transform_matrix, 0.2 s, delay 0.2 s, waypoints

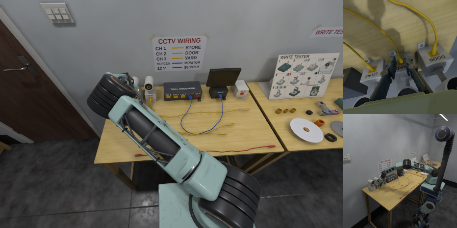R 676 325 57, 43 0 -90, 2 100 1, 24. Base. Camera -5 129 738, 62 -4 -79, -7 -100 0
matrix: -0.904 0.018 0.427 0.676 0.021 1.000 0.003 0.325 -0.426 0.012 -0.904 0.057; gripper: 0.024
base: 0.000 0.000 0.000

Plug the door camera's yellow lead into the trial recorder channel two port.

matrix: -0.905 0.002 0.426 0.655 0.005 1.000 0.007 0.316 -0.426 0.008 -0.905 0.087
